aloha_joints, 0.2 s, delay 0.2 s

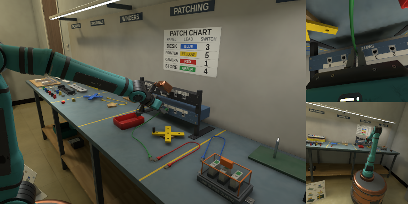R joints 60 -1 115 35 21 -43, 460 -602 912, 54 -54 -64, 70 71 0, 7. Base. Camera -508 -619 1284, 95 7 -31, 7 -100 0
[1.048, -0.022, 2.003, 0.611, 0.363, -0.758, 0.06, 0.000, 0.000, 0.000]

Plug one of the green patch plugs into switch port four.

[1.049, -0.025, 2.003, 0.604, 0.367, -0.752, 0.22, 0.000, 0.000, 0.000]
